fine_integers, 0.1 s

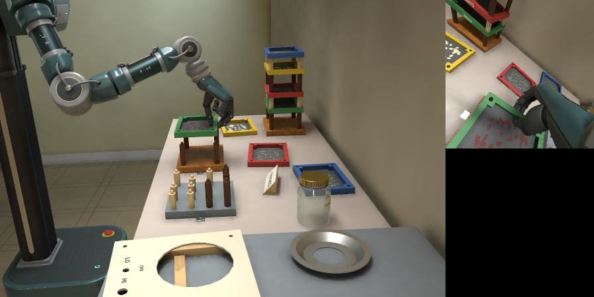R 555 -215 117, -18 1 -98, 98 -7 -18, 8, tips 14 36 124, 23 58 125, 7 58 125, -10 43 55, -22 42 51. Base. Camera 503 -1445 469, 5 94 -33, 100 -7 -4
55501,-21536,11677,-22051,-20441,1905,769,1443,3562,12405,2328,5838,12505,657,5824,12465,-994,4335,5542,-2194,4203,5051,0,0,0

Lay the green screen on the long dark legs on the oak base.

55919,-21779,11357,-21909,-20503,1902,0,1539,5567,11607,2182,4953,12197,539,4828,12015,-1026,4277,5560,-2121,4116,5098,15,22,1
